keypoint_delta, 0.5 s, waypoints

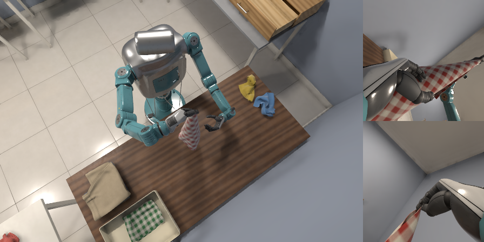R 57 816 292, 77 49 41, 47 -87 16, 0, tips 10 48 121, 20 39 121, 4 52 128. L 168 1183 359, -85 -53 9, 10 0 99, 40, tips 15 -19 124, 21 -74 125, 4 -75 125. Base. Camera 1487, 0 96 29, 100 0 0

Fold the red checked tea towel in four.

R500500500t509523488i498488493m501484491 L500500500500500505499500496t500500500i500500500m500500500 B500500500
